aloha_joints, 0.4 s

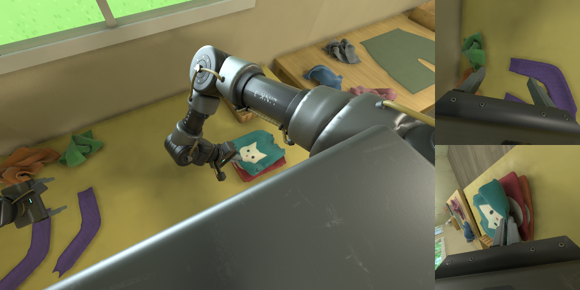R joints 79 -9 -145 92 -79 4 16, 369 -246 886, -10 -70 -71, -1 71 -70, 5. L joints 49 69 -72 116 -45 -30 26, 482 374 968, 46 -17 -87, -88 -1 -47, 90. Torso joints 888. Base. Head -26 60. Camera 110 -29 1567, 45 -22 -87, -43 -90 0
[0.850, 1.200, -1.263, 2.029, -0.781, -0.520, 0.461, 0.81, 1.377, -0.160, -2.534, 1.611, -1.378, 0.065, 0.277, 0.04, 0.888, 0.000, 0.000, 0.000, -0.450, 1.050]

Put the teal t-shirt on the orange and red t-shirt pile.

[0.850, 1.200, -1.263, 2.029, -0.780, -0.519, 0.460, 0.81, 1.364, -0.174, -2.539, 1.595, -1.382, 0.062, 0.277, 0.00, 0.888, 0.000, 0.000, 0.000, -0.449, 1.050]
